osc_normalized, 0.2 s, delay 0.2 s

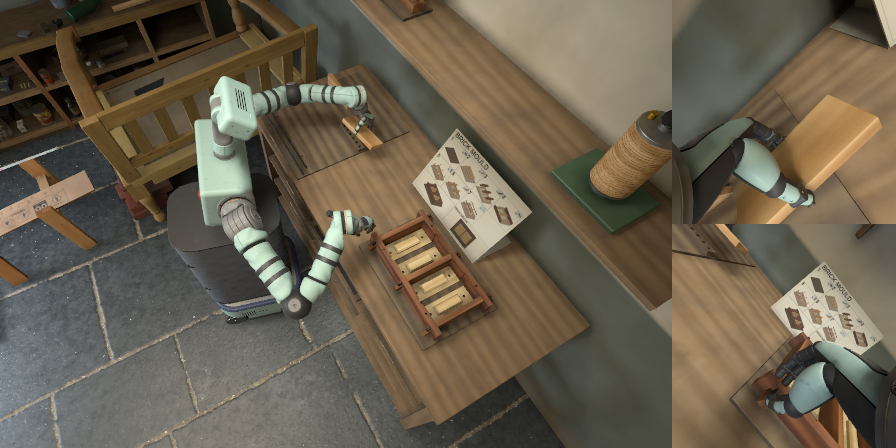R 474 -271 144, -1 0 -100, 94 34 -1, 22, tips 12 22 104, 18 57 105, 3 56 105. L 610 217 119, -28 -13 -95, -88 -36 31, 66, tips 13 0 105, 17 -80 107, 3 -78 105. Base. Camera 226 -910 1388, 11 48 -87, 97 -23 0

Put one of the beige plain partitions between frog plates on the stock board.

[0.000, 0.000, 0.000, 0.000, 0.000, 0.000, 0.45, 0.000, 0.000, 0.000, 0.000, 0.000, 0.000, 0.000, 0.000, 0.000, -0.123, -0.255, -0.036, -0.074, 0.169, 0.026, -0.28, 0.000, 0.000, 0.000, 0.000, 0.000, 0.000, 0.000, 0.000, 0.000, 0.000, 0.000, 0.000]
